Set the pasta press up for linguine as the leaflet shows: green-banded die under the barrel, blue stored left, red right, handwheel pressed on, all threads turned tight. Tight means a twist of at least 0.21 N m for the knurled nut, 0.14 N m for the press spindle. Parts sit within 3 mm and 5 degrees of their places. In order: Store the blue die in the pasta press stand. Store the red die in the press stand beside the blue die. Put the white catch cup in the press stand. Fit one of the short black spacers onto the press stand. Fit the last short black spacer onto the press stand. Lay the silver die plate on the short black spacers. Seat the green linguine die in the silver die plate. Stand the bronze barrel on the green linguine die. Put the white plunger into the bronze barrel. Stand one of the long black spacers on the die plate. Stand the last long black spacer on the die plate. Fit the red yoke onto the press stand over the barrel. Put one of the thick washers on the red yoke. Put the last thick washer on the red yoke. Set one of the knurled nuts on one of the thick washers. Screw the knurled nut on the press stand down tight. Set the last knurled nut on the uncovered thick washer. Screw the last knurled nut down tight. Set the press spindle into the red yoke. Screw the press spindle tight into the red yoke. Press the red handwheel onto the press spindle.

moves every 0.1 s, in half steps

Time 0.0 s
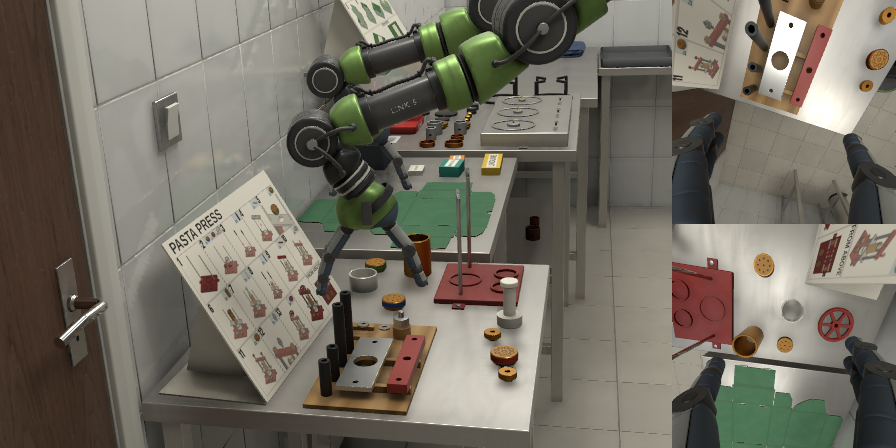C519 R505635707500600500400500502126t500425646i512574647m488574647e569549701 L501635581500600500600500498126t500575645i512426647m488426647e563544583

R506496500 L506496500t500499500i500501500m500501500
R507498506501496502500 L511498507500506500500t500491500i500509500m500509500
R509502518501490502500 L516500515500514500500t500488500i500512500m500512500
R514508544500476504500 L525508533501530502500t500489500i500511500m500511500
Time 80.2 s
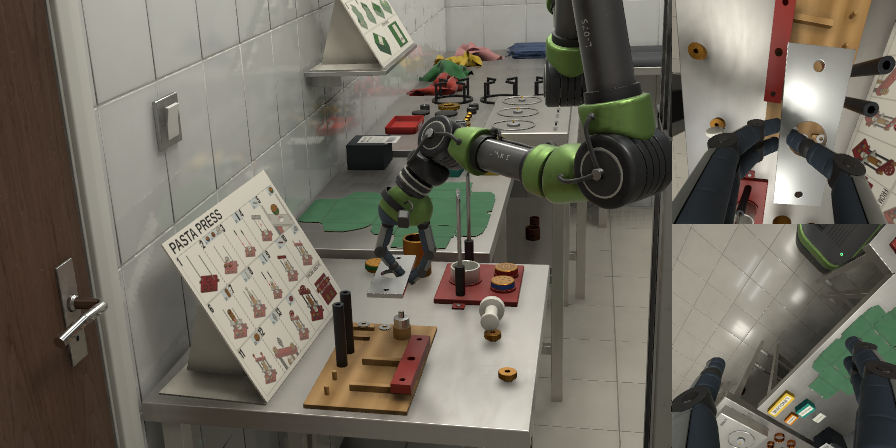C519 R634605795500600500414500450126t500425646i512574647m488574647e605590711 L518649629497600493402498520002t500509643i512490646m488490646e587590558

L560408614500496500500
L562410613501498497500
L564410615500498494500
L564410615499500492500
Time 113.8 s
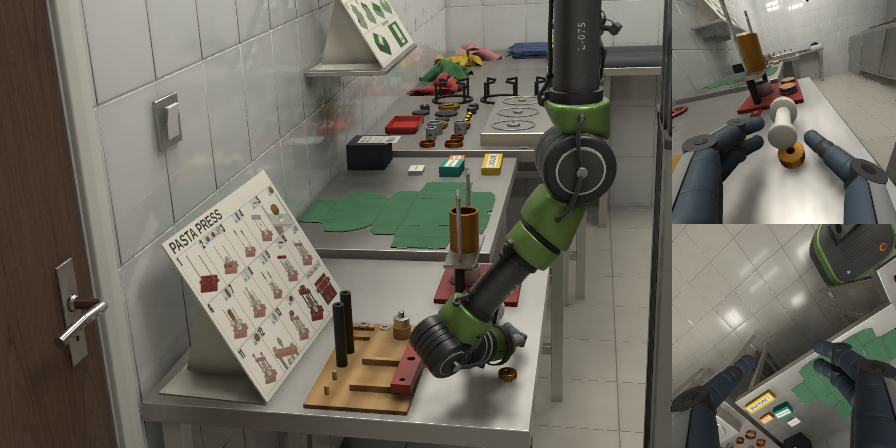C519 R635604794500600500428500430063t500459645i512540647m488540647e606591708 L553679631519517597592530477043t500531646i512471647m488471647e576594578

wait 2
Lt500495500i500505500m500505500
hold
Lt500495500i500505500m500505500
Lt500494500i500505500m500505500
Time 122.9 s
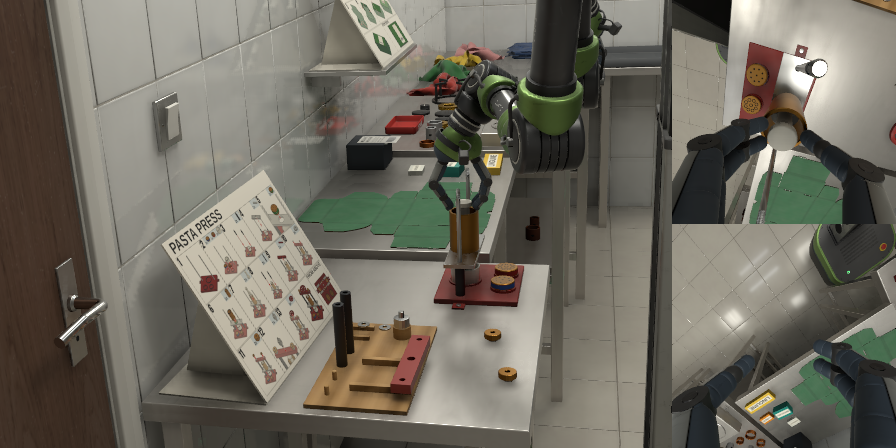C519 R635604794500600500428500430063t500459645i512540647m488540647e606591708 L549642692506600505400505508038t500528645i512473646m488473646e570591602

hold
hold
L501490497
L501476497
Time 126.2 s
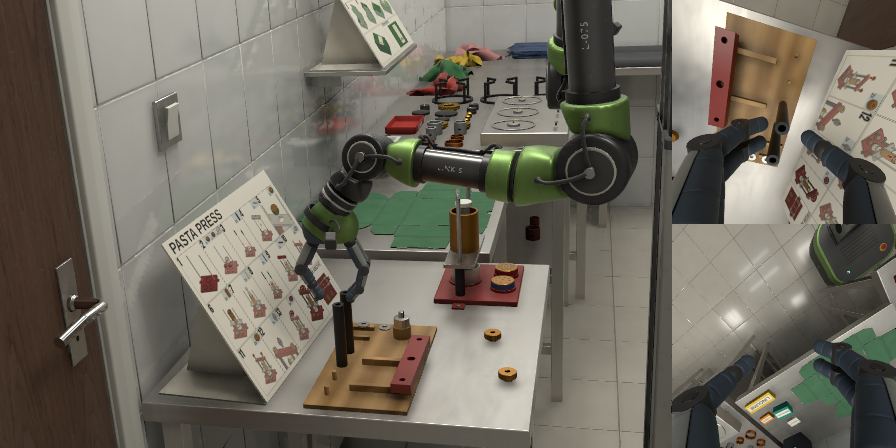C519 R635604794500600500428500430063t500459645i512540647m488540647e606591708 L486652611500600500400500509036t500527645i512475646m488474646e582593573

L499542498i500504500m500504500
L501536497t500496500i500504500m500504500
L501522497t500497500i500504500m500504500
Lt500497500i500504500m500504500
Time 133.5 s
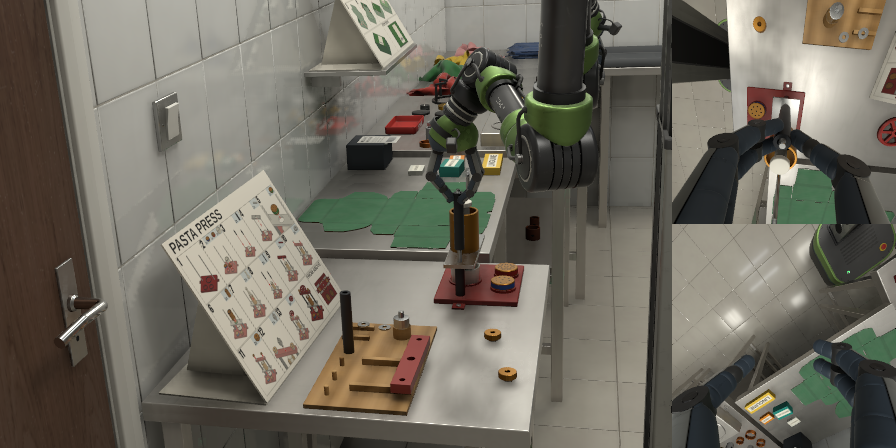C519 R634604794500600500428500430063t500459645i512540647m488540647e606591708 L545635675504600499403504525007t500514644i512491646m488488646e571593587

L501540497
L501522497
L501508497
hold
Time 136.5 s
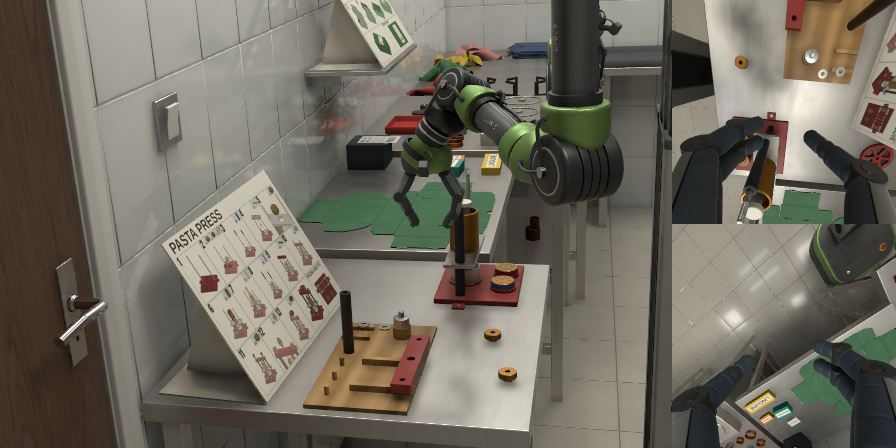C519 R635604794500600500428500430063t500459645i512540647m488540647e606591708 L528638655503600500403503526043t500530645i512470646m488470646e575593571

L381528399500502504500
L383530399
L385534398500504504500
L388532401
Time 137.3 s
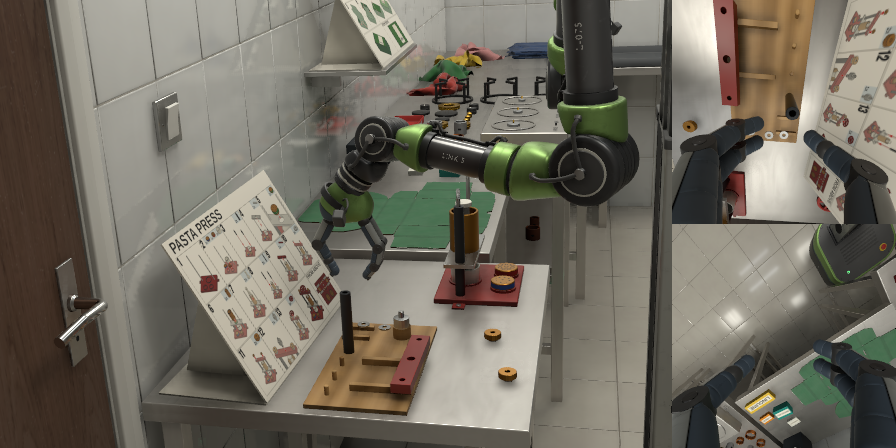C519 R634604794500600500428500430063t500459645i512540647m488540647e606591708 L492647625501600500404501527043t500530645i512470646m488470646e581593572

hold
hold
L499500496
hold
hold
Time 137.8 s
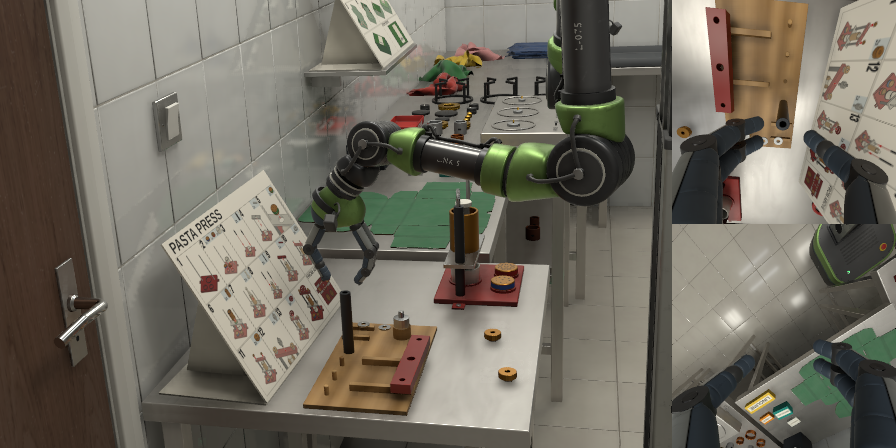C519 R635604794500600500428500430063t500459645i512540647m488540647e606591708 L490648623500600500403500526043t500530645i512470646m488470646e580593573

L499510498t500495500i500504500m500504500
L499522498
L499536498500498500500m500504500
L501544497t500495500i500504500m500504500
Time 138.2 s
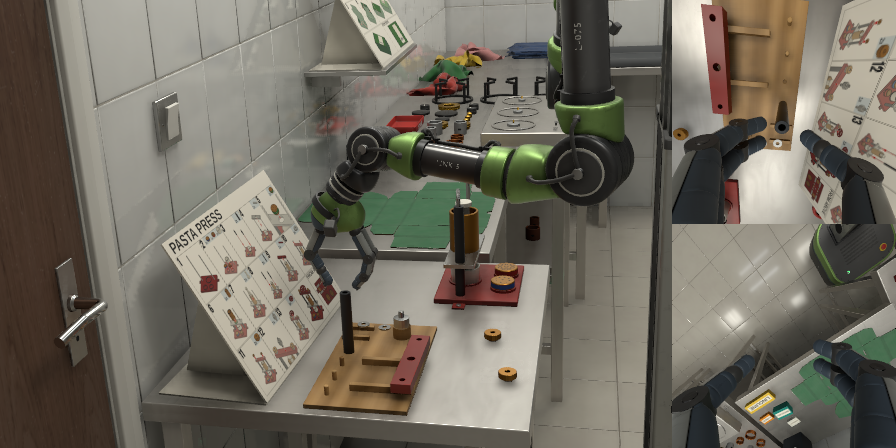C519 R634604794500600500428500430063t500459645i512540647m488540647e606591708 L489651623500600500403500526035t500526645i512474646m488474646e580593573

L501542497t500496500m500504500
L501536497t500496500i500504500m500504500
L501522497t500496500i500504500m500504500
Lt500496500m500504500
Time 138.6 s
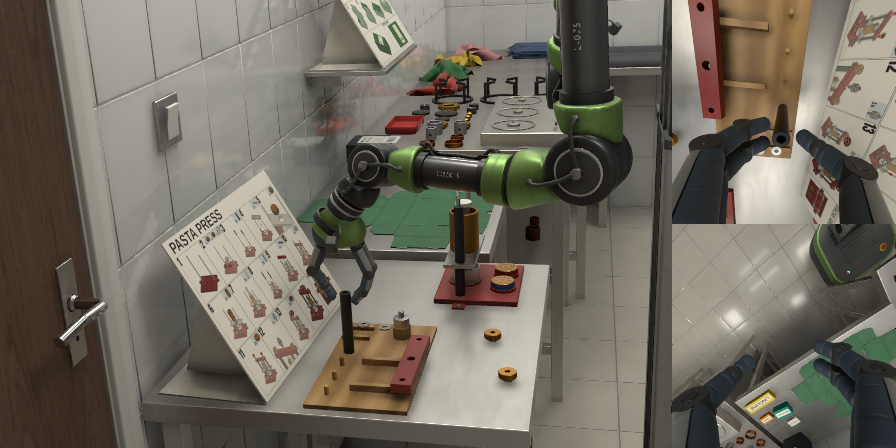C519 R634604794500600500428500430063t500459645i512540647m488540647e606591708 L489657623500600500403500525027t500521645i512477646m488478646e580593574

Lt500496500i500504500m500504500
Lt500496500m500504500
Lt500496500i500504500m500504500
Lt500496500m500504500
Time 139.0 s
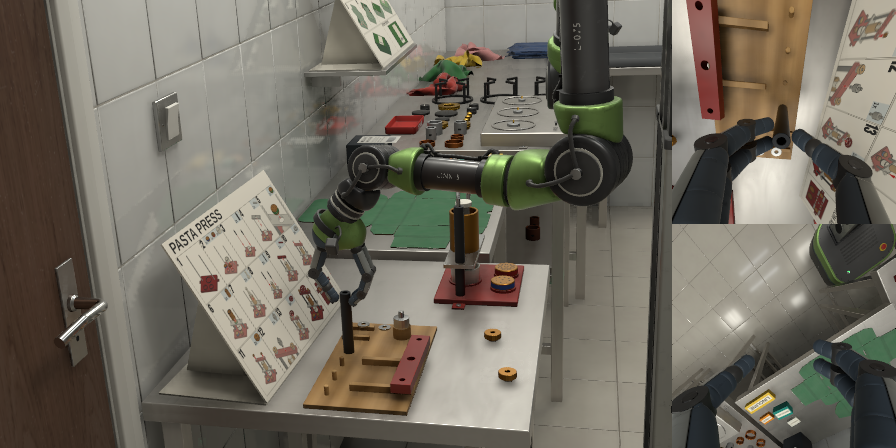C519 R634604794500600500428500430063t500459645i512540647m488540647e606591708 L489658623500600500403500525018t500517645i512481646m488483646e580593573

Lt500496500i500503500m500504500
Lt500496500i500503500m500504500
Lt500498500i500503500m500504500
Lt500501500i500503501m500499500
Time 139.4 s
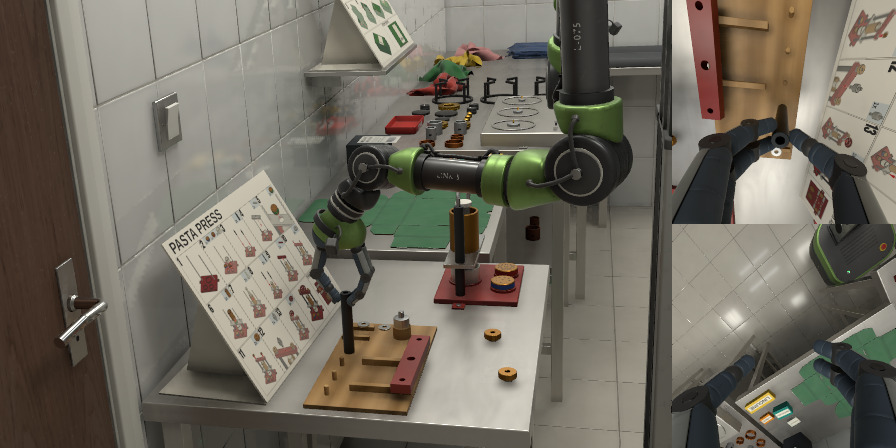C519 R634604794500600500428500430063t500459645i512540647m488540647e606591708 L489658623500600500403500525012t500514646i512484646m488485647e580593573

Li500504501
Lt500495498i500502499m500504499
Lt500486495i500506497m500510497
Li500506497
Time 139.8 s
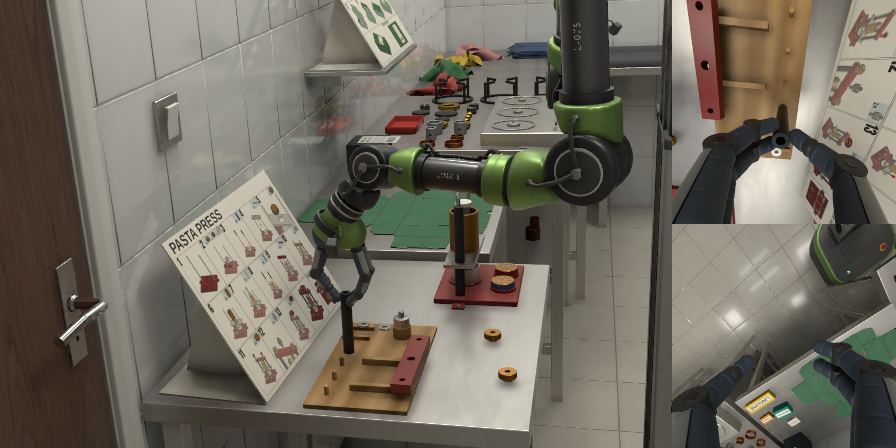C519 R634604794500600500428500430063t500459645i512540647m488540647e606591708 L490658623500600500403500525010t500513645i512486646m488486647e580593573

Lt500486494i500508496m500511496
Li500510496m500513495
hold
hold
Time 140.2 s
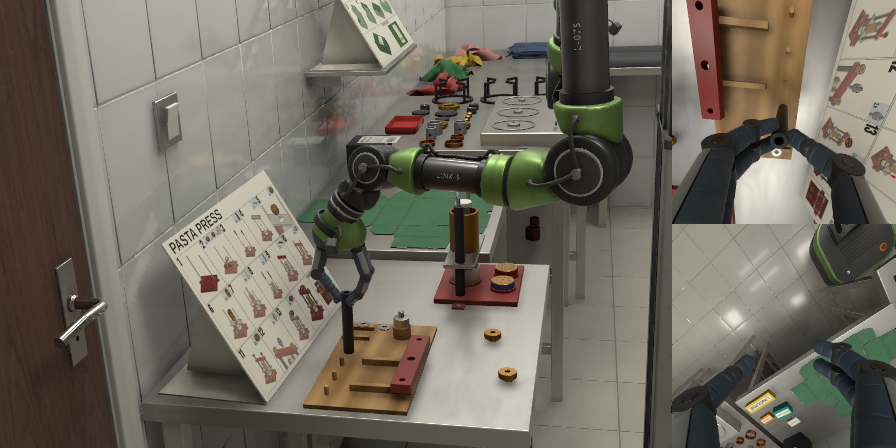C519 R634604794500600500428500430063t500459645i512540647m488540647e606591708 L490658623500600500403500525008t500511645i512486646m488486647e580593573

L499486498
L499470498
L502454499
L505444502
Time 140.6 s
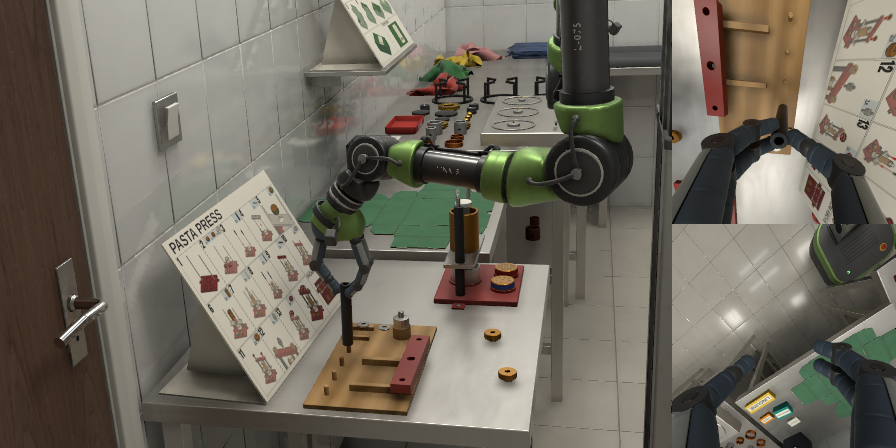C519 R634604794500600500428500430063t500459645i512540647m488540647e606591708 L489653623500600500403500525008t500511645i512486646m488486647e580593573

L521444522500498500500t500486493i500511495m500514494
L539446547t500484492i500513494m500516493
L561446577501496502500t500482491i500514494m500518492
L575442598501496502500
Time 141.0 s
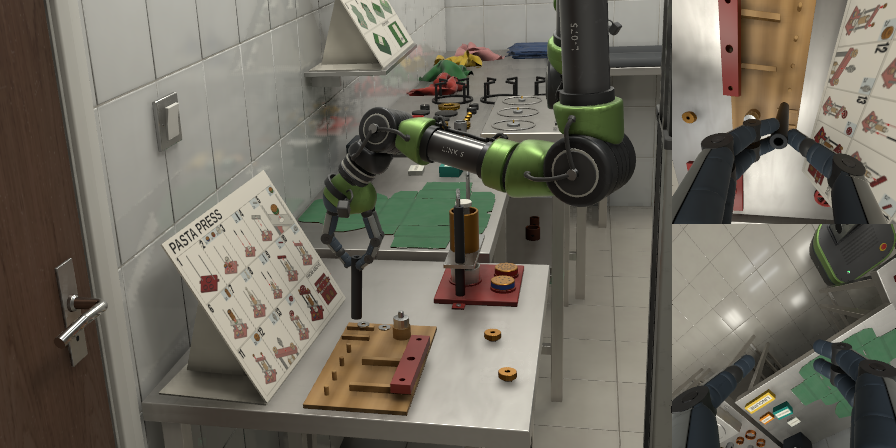C519 R634604794500600500428500430063t500459645i512540647m488540647e606591708 L496644632499600500403499524007t500511644i512487645m488486646e580593572

L586438609503496501500
L590436614502496499500
L592436615502498499500
L592436615
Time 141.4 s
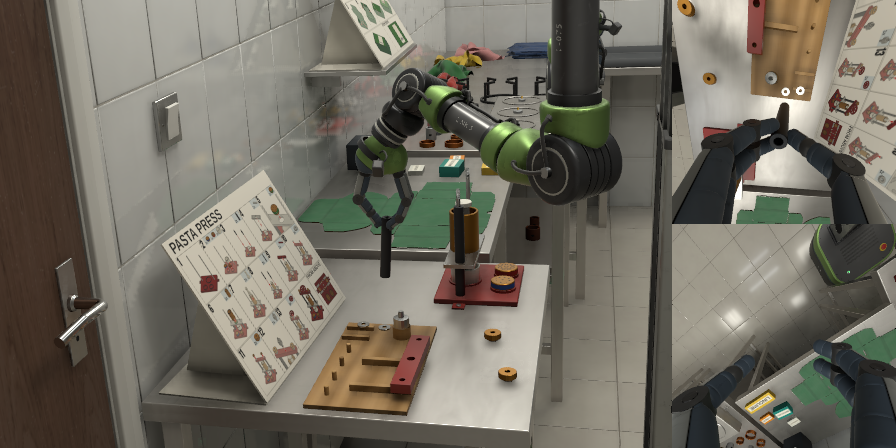C519 R635604794500600500428500430063t500459645i512540647m488540647e606591708 L511633652498600500402498522007t500511644i512487645m488486646e575594574

L592436615500502500500
L590434616
L588430614501502497500
L588428614
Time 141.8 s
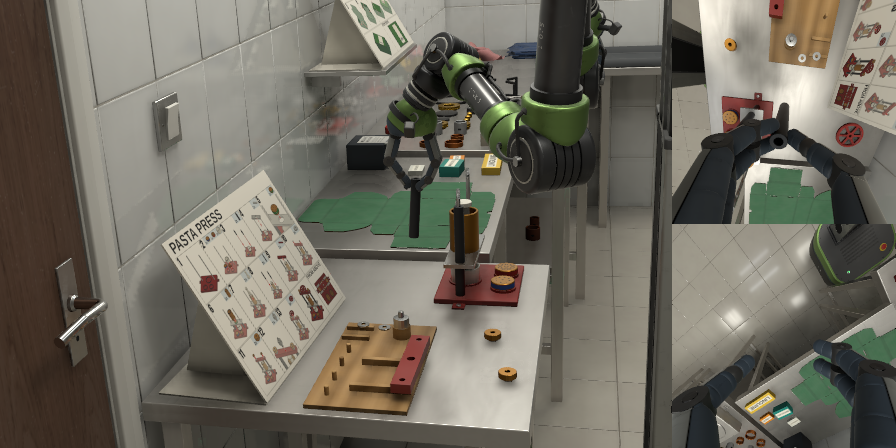C519 R634604794500600500428500430063t500459645i512540647m488540647e606591708 L526622672498600500403498523007t500510644i512487645m488486646e569593587

L585424613500500496500
L583424614499498496500
L582424615500498494500
L582428615
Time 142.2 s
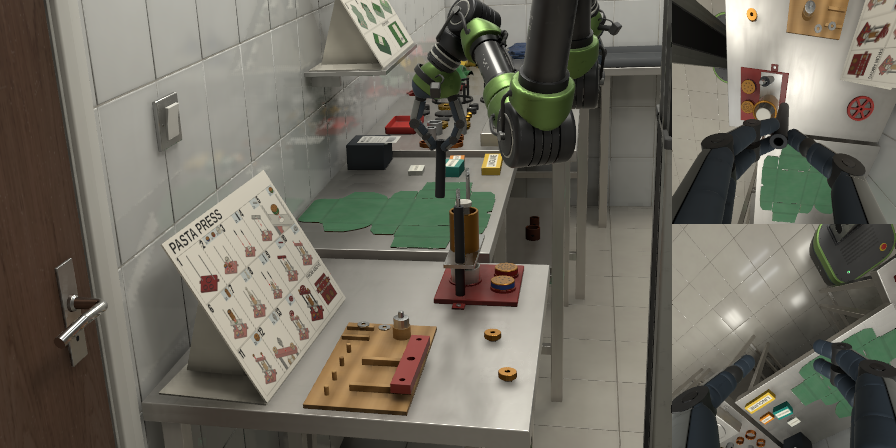C519 R634604794500600500428500430063t500459645i512540647m488540647e606591708 L540609692500600500402500522007t500510644i512487645m488486646e568589607

L579438609500502496500
L573452599499504496500
L558470574499506498500
L541482551501506497500t500483492
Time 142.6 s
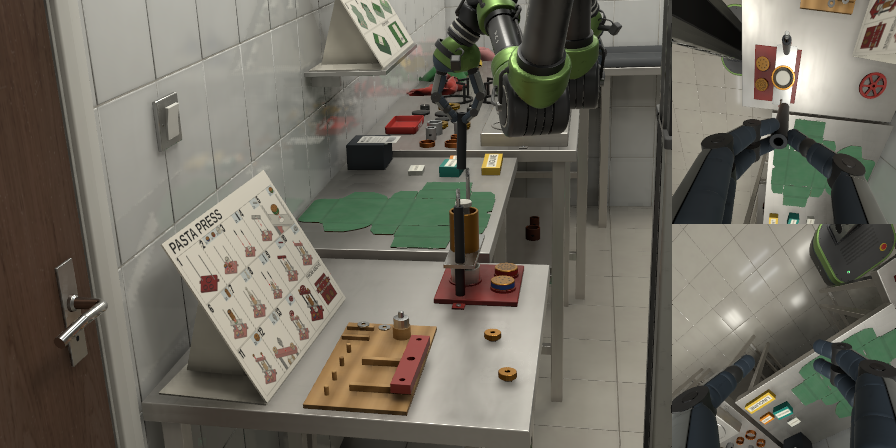C519 R635605794500600500428500430063t500459645i512540647m488540647e606591708 L551602708502600499403502524007t500510644i512487645m488486646e570582624

L522492526
L510494509502502499500
hold
hold
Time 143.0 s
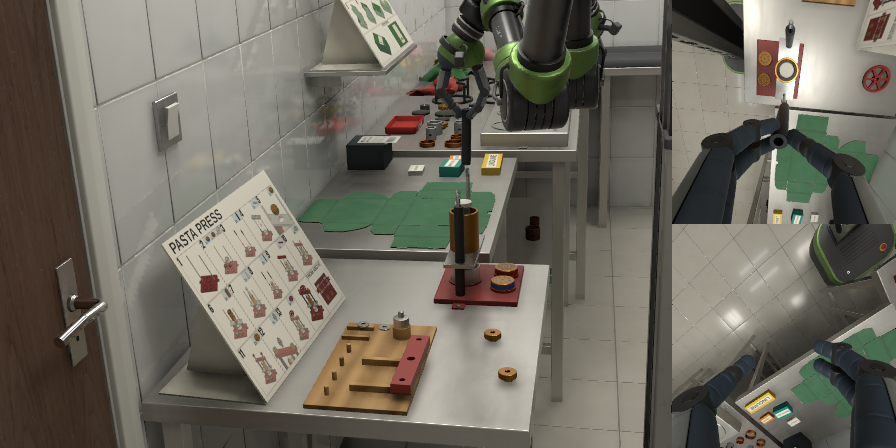C519 R634604794500600500428500430063t500459645i512540647m488540647e606591708 L553601710502600499403502526007t500511644i512487645m488486646e571580627

L501500497
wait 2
L500502496505500496500
L500504494508500493500
L500510494
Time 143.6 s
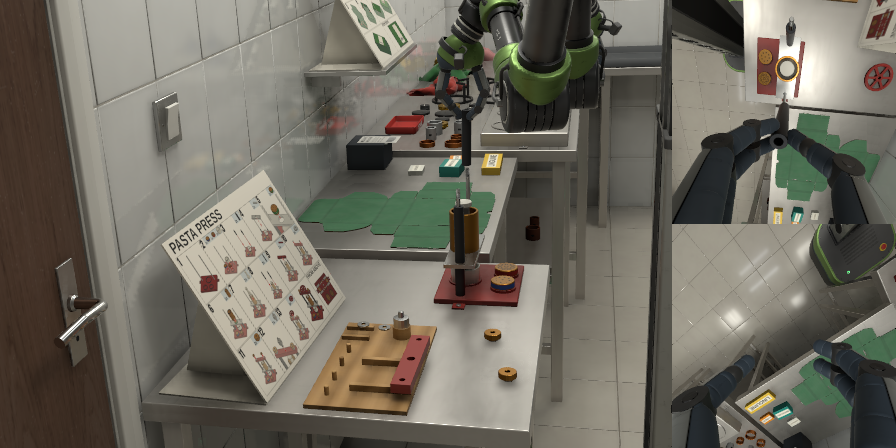C519 R635604794500600500428500430063t500459645i512540647m488540647e606591708 L553602710504600501403504526007t500511644i512487645m488486646e570581626

L500512496
L501516497501500497500
L501516497t500484492m500519491
L501512497
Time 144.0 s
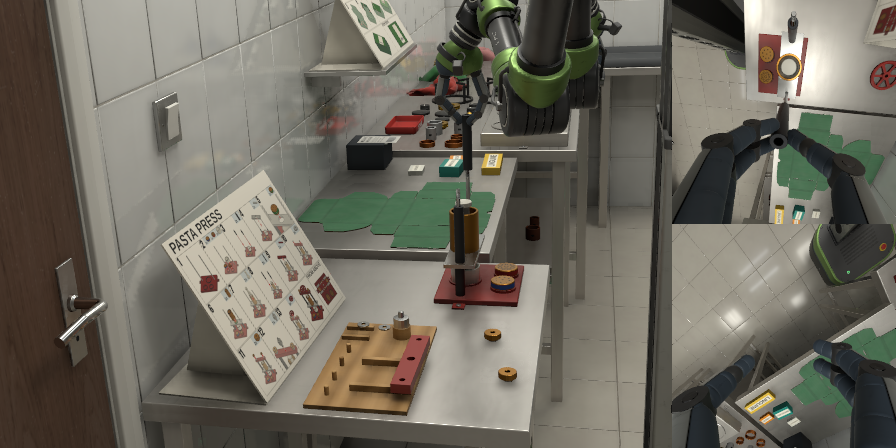C519 R634604794500600500428500430063t500459645i512540647m488540647e606591708 L553605710506600503403505526007t500511644i512487645m488486646e570582624

hold
hold
hold
hold
L501510497
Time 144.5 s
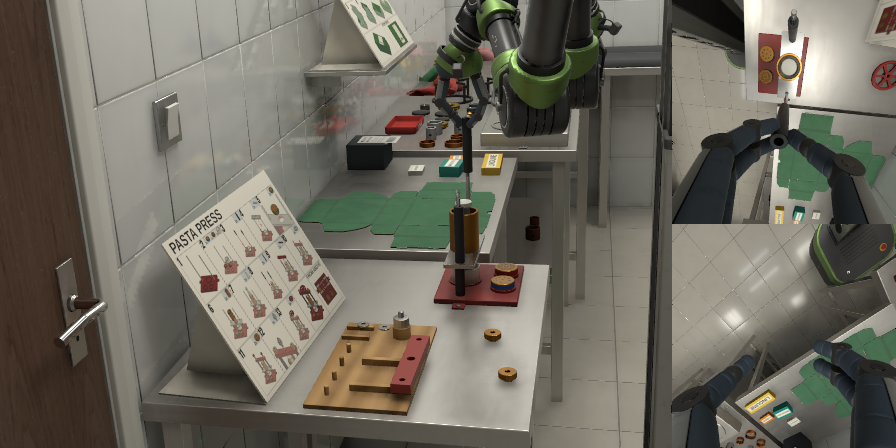C519 R634604794500600500428500430063t500459645i512540647m488540647e606591708 L553606710506600503403505526007t500511644i512487645m488486646e570582624

L501526497
L501550497
L501568497
L501582497
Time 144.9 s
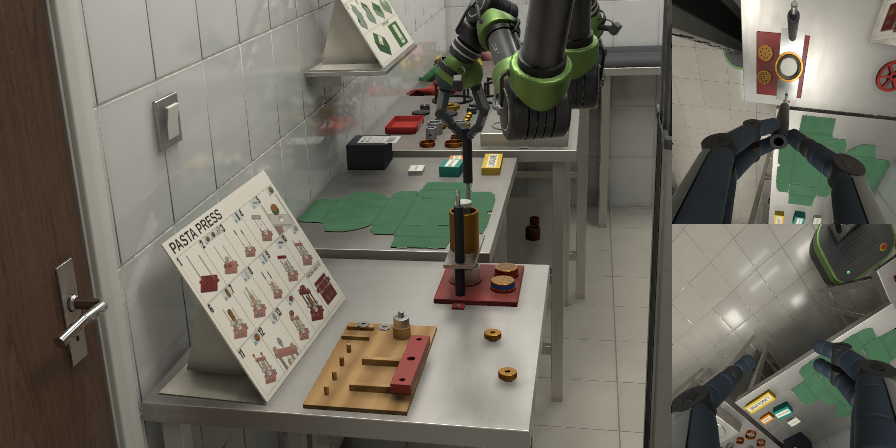C519 R634604794500600500428500430063t500459645i512540647m488540647e606591708 L553613710506600503403505526007t500511644i512487645m488486646e570583622

L503588497
L503590497t500489496i500510496m500514494
L501588497t500488495i500511496m500516493
L500584496t500486494i500512495m500517492
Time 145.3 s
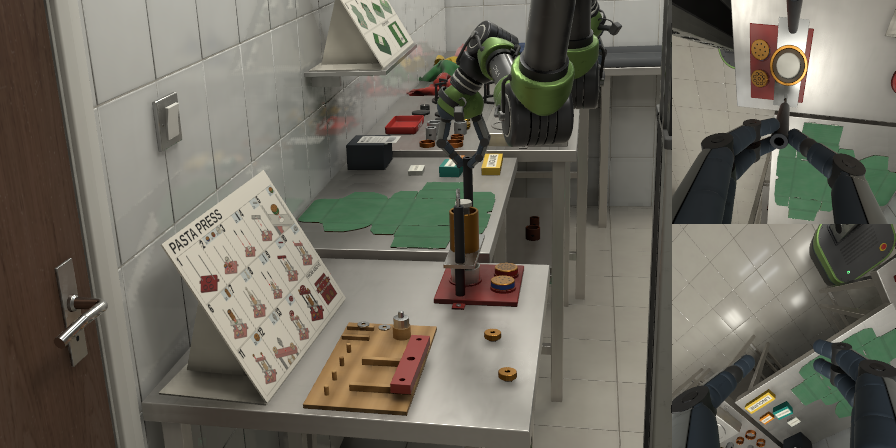C519 R634604794500600500428500430063t500459645i512540647m488540647e606591708 L553628710506600503403505526008t500511645i512487645m488486646e570585619

L500574496t500483492i500514494m500518491
L501556497
L501538497m500518492
L501520497t500486494i500511496m500516493
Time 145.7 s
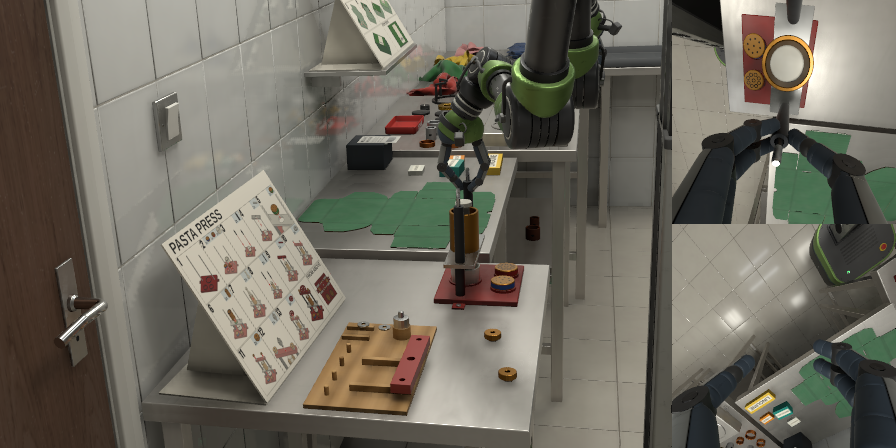C519 R634604794500600500428500430063t500459645i512540647m488540647e606591708 L553639710506600503403505526007t500511645i512487645m488487646e570585618

L501508497t500489496i500508497m500513495
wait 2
Lt500491497i500506498m500510496
Lt500497499i500502499m500504499
Lt500501500i500499500m500499500
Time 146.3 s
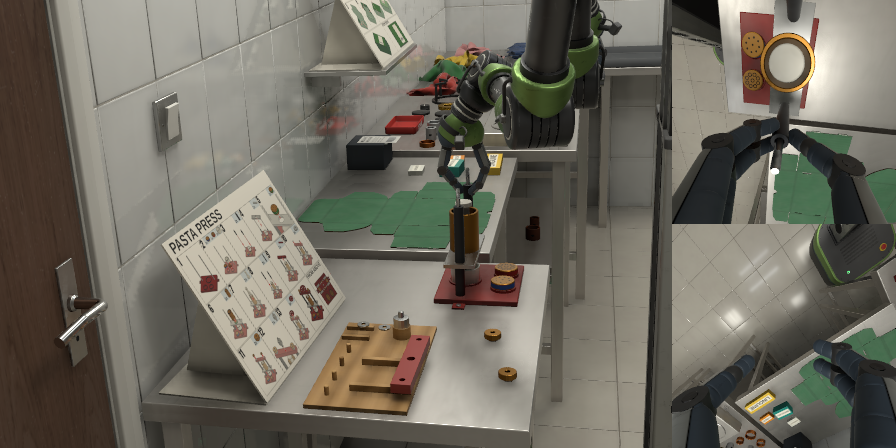C519 R635604794500600500428500430063t500459645i512540647m488540647e606591708 L553640710506600503403505526009t500512645i512486646m488486646e570585617

Lt500502500i500498500m500498500
Lt500503500i500497500m500497500
Lt500504500i500496500m500496500
Lt500515500i500486501m500487500
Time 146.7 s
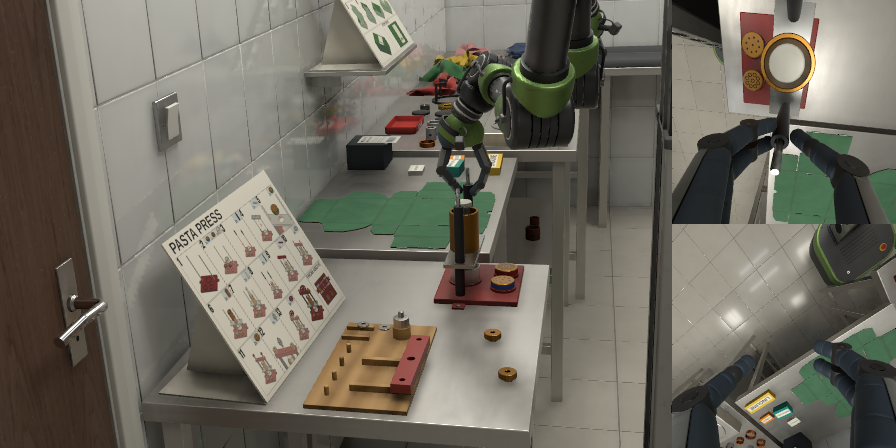C519 R634604794500600500428500430063t500459645i512540647m488540647e606591708 L553640710506600503403505526017t500516645i512483646m488482647e570585617

Lt500521500i500479501m500480500
Lt500519500i500483501m500484500
Li500490500m500490500
hold
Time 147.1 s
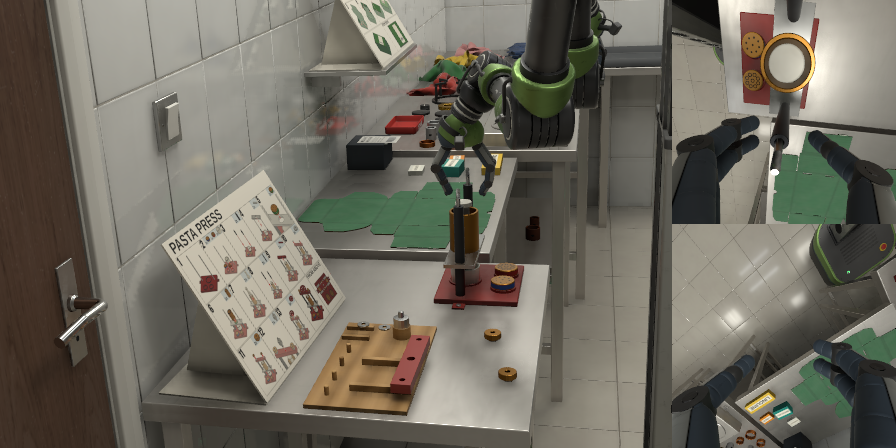C519 R634604794500600500428500430063t500459645i512540647m488540647e606591708 L553640710506600503403505526054t500536646i512465647m488465647e570585617

hold
L501496497
L501486497
L501472497
L501458497
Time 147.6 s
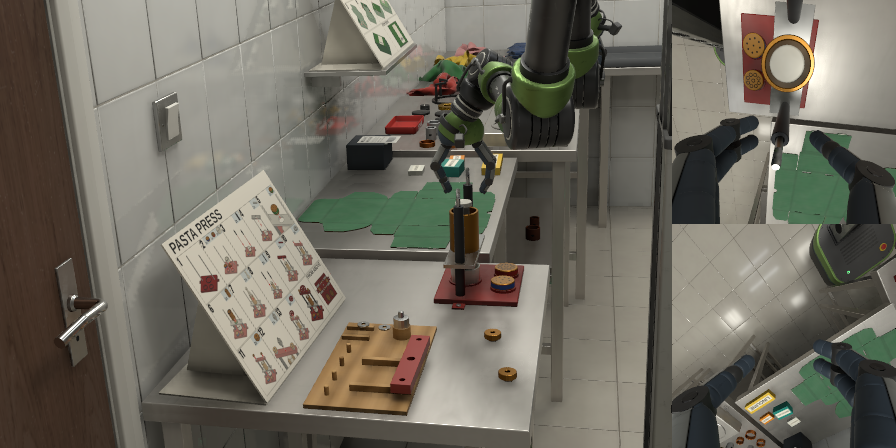C519 R634604794500600500428500430063t500459645i512540647m488540647e606591708 L553638710506600503403505526056t500537646i512464647m488465647e570585617

L500452494
L495460474497500499500
L487474449495500498500
L478490414492500496500
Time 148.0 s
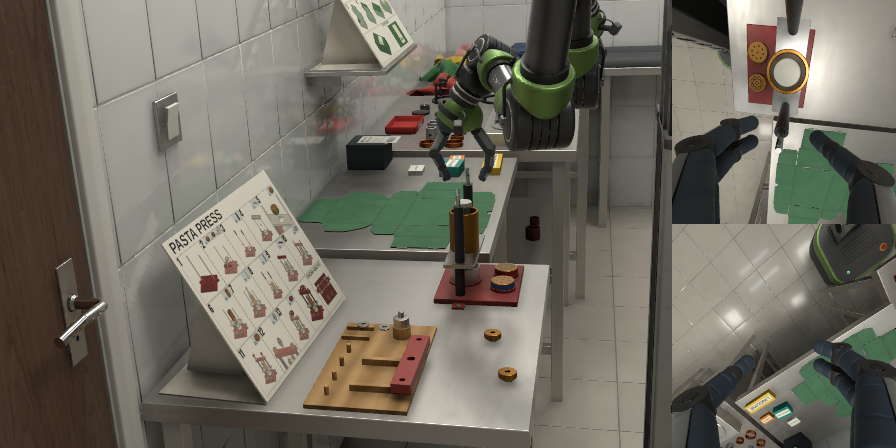C519 R635604794500600500428500430063t500459645i512540647m488540647e606591708 L552632707507600502404506526056t500537646i512464647m488464647e570586615

L472504385492502495500
L468514364492504495500
L467520354490504497500
L467526350491506499500
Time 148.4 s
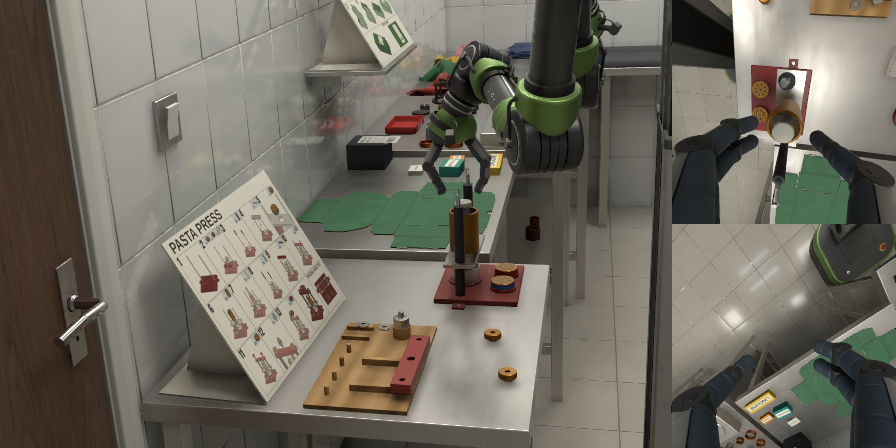C519 R634604794500600500428500430063t500459645i512540647m488540647e606591708 L547633686510600497404510527056t500537646i512464647m488464647e569592598

L467532350492508501500
L468540352494506502500
L467546354496504506500
L464550358496500508500
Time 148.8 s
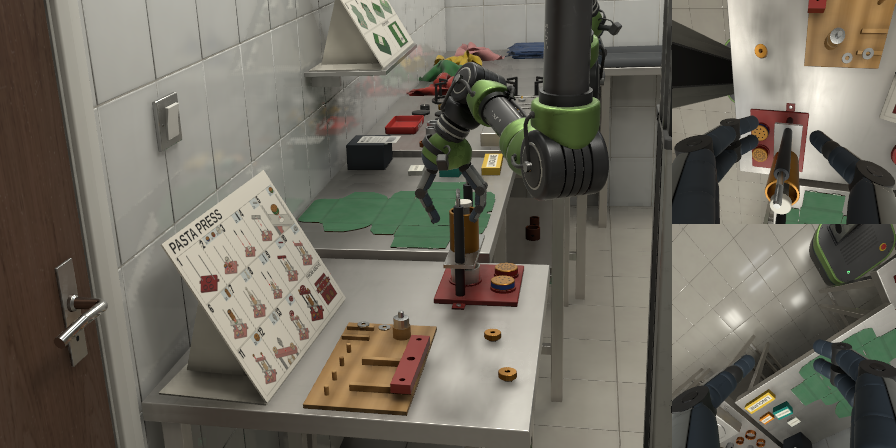C519 R635604794500600500428500430063t500459645i512540647m488540647e606591708 L541640661508599493405510530056t500537646i512464647m488464647e573594576

L460556359497496510500
L455562363498492511500
L454566366498490511500
L448566368498490511500
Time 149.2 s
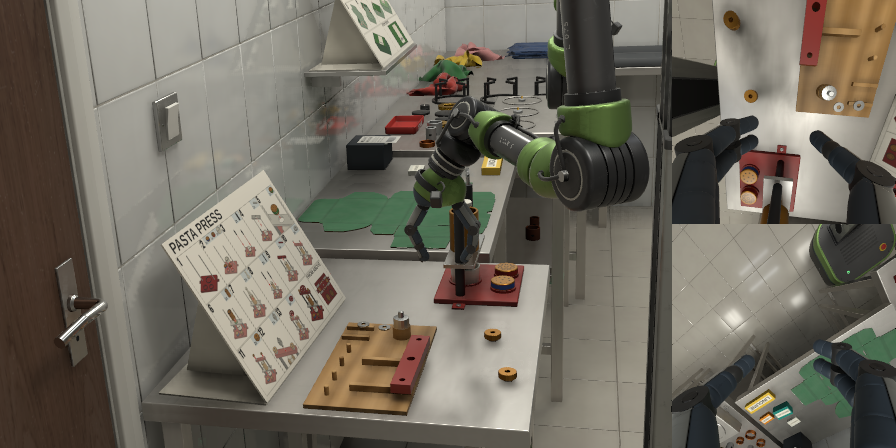C519 R635604794500600500428500430063t500459645i512540647m488540647e606591708 L534650638503600492404505526056t500537646i512464647m488464647e580591557

L446566368500494511500
L443564370499498509500
L443562372498500507500
L445558382498502505500
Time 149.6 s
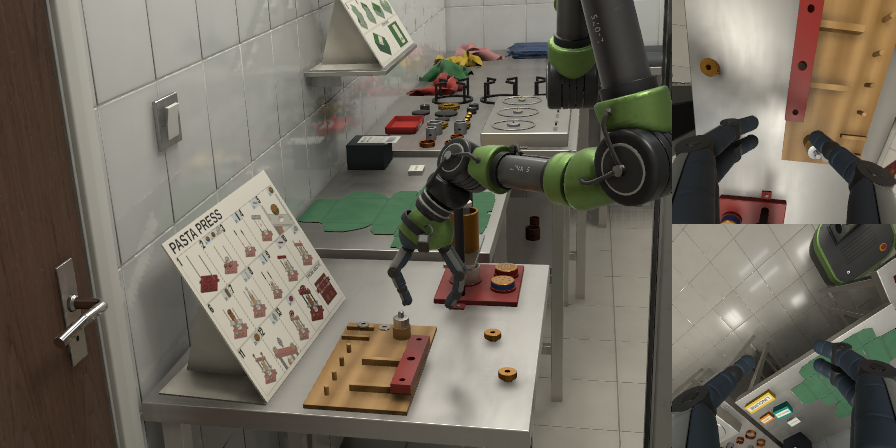C519 R635604794499600500428500430063t500459645i512540647m488540647e606591708 L524661616499600492403501524056t500537646i512464647m488464647e594587550

L449550393497504503500
L459538419497504503500
L469526445499504503500
L482514470
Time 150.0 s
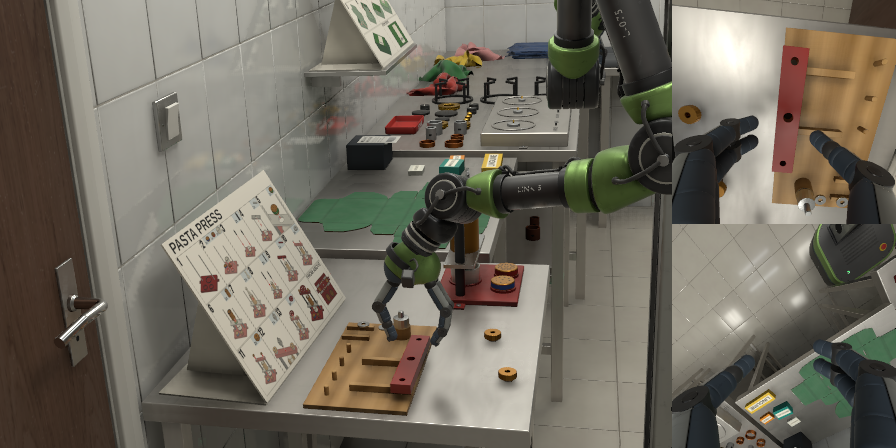C519 R635604794499600500428500430063t500459645i512540647m488540647e606591708 L517668601498600490403500526056t500537646i512464647m488464647e604586558

hold
hold
L499500496
hold
hold
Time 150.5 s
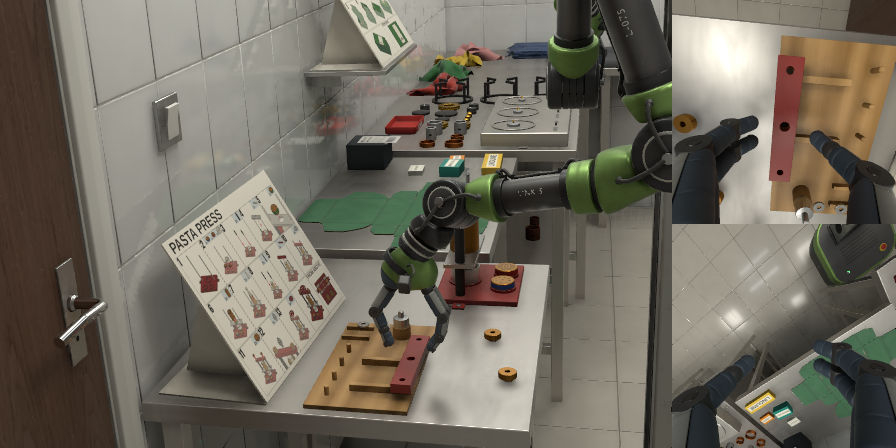C519 R635604794500600500428500430063t500459645i512540647m488540647e606591708 L516669599497599490404500526056t500537646i512464647m488464647e605586559

hold
hold
hold
L500500500
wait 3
L500510500t500495500i500505500m500505500
L498520501
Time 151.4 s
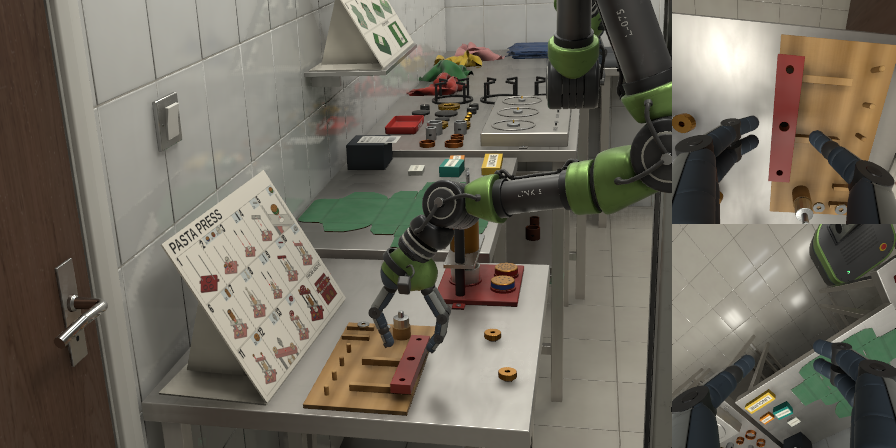C519 R635604794500600500428500430063t500459645i512540647m488540647e606591708 L516670600497599490404500526052t500535646i512466647m488466647e605586559

L498534501498502501500t500495500i500505500m500505500
L499542498t500495500i500505500m500505500
L499540498t500495500i500505500m500505500
L501532497t500495500i500505500m500505500
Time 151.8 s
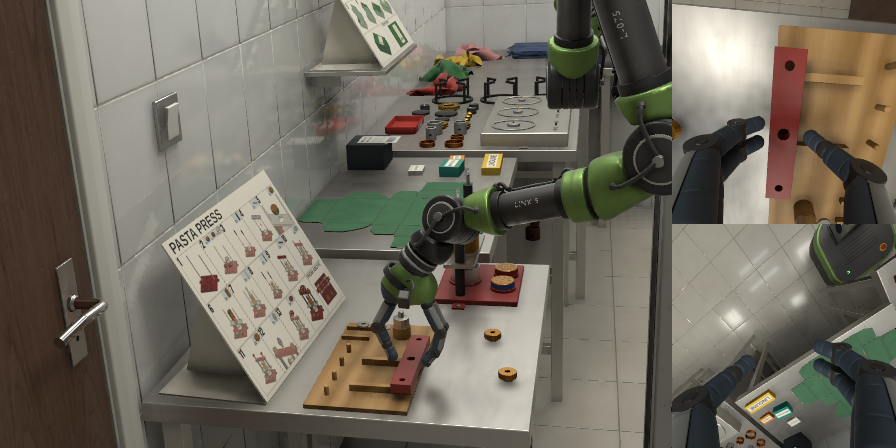C519 R635604794500600500428500430063t500459645i512540647m488540647e606591708 L515676600497599489404500527041t500529646i512472647m488472647e602587560

L499520498t500495500i500505500m500505500
L501510497t500495500i500505500m500505500
Lt500495500i500505500m500505500
Lt500495500i500505500m500505500
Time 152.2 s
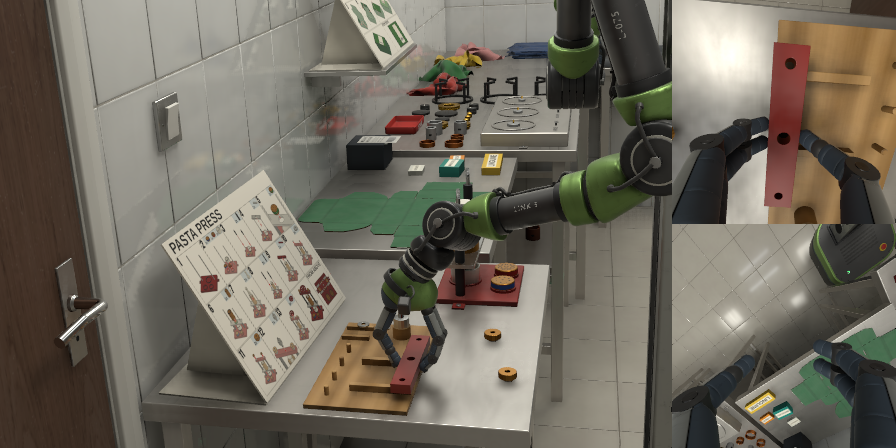C519 R635604794500600500428500430063t500459645i512540647m488540647e606591708 L515678600497599489404500527030t500524646i512477647m488477647e602587561

Lt500495500i500501500m500501500
Lt500487495i500510497m500510497
Lt500474488i500520492m500520492
Lt500465480i500529487m500529487
L500492500t500467482
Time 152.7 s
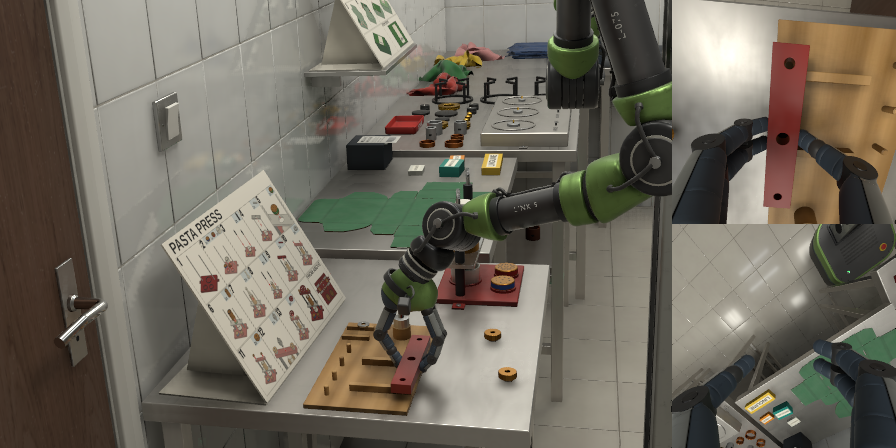C519 R634604794500600500428500430063t500459645i512540647m488540647e606591708 L515678600497599489404500527025t500520644i512478646m488478646e602587561

L500480500i500529487m500529487
L502466506
L504452518500498500500
L509436541
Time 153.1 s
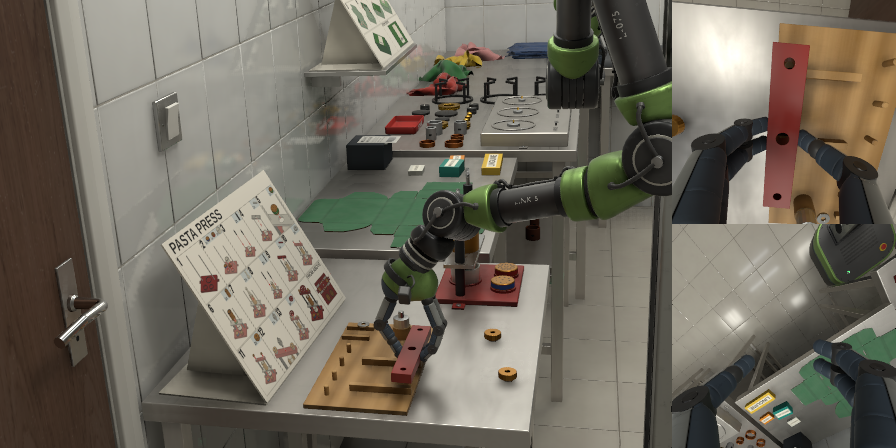C519 R635604794500600500428500430063t500459645i512540647m488540647e606591708 L516673601497599489404500527025t500520644i512478646m488478646e602587559

L513424568499498498500
L517414592501496497500
L521408607501496497500
L526404614499496498500
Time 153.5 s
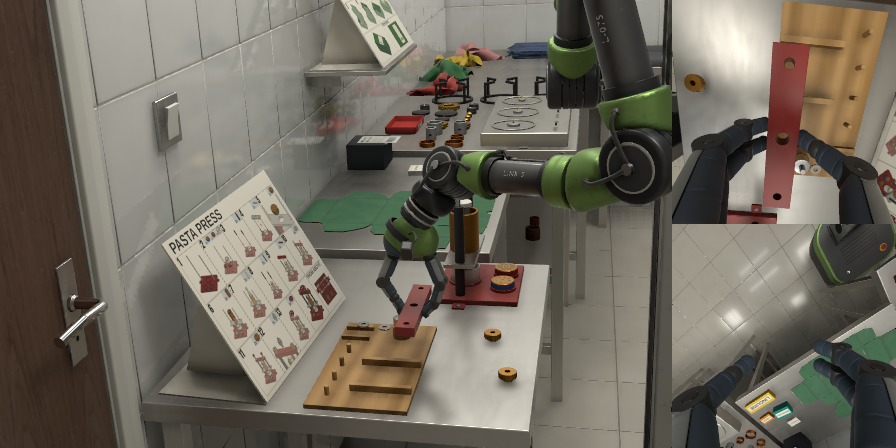C519 R635604794500600500428500430063t500459645i512540647m488540647e606591708 L519659617498599489403501525025t500520644i512478646m488478646e594588555

L527404618499496498500
L530406619
L532406620501496497500
L536408619
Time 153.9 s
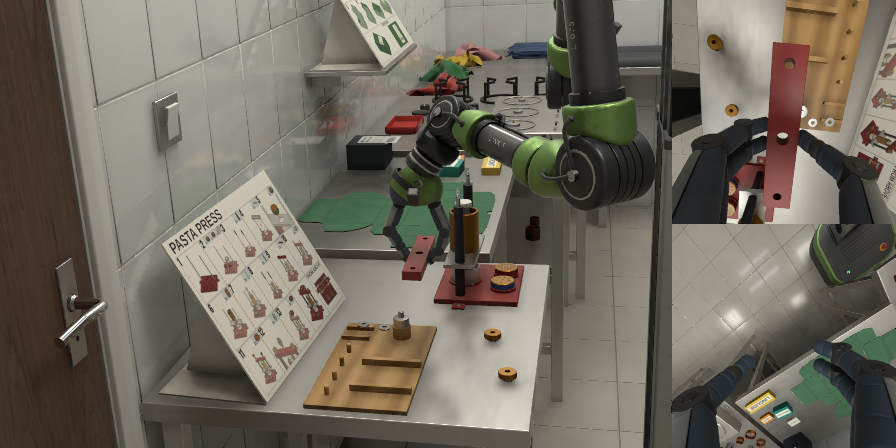C519 R634604794500600500428500430063t500459645i512540647m488540647e606591708 L523644637499599489403501523025t500520644i512478646m488478646e582592560

L539408620500498500500
L541412619501498502500
L543414621501500504500
L547422619501502504500
